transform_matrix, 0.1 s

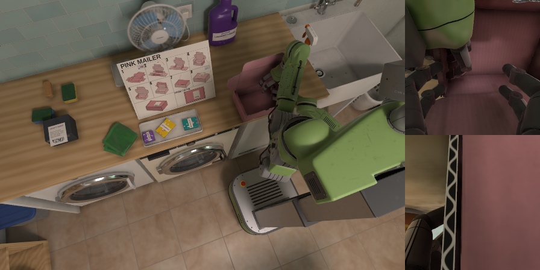R 474 -73 933, 78 0 -63, 1 100 1, 7, tips 18 -12 144, 18 11 143, -18 10 145, -18 -11 144. L 471 -24 994, 4 14 -99, 0 99 14, 84, tips 18 50 147, 18 -50 147, -18 -50 146, -18 50 147. Base. Camera -34 549 2021, 34 -14 -93, -34 -94 2
right matrix: -0.625 0.007 0.781 0.474 0.010 1.000 -0.001 -0.073 -0.780 0.008 -0.625 0.933; gripper: 0.007; thumb: 0.018 -0.012 0.144; index: 0.018 0.011 0.143; middle: -0.018 0.010 0.145; ring: -0.018 -0.011 0.144
left matrix: -0.999 0.002 0.041 0.471 0.007 0.990 0.138 -0.024 -0.040 0.138 -0.990 0.994; gripper: 0.084; thumb: 0.018 0.050 0.147; index: 0.018 -0.050 0.147; middle: -0.018 -0.050 0.146; ring: -0.018 0.050 0.147
base: 0.000 0.000 0.000

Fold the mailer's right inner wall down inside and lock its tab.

right matrix: -0.615 0.003 0.789 0.472 0.005 1.000 0.000 -0.075 -0.788 0.004 -0.615 0.927; gripper: 0.006
left matrix: -0.999 0.005 0.046 0.472 0.014 0.982 0.189 -0.024 -0.044 0.189 -0.981 0.993; index: 0.018 -0.050 0.148
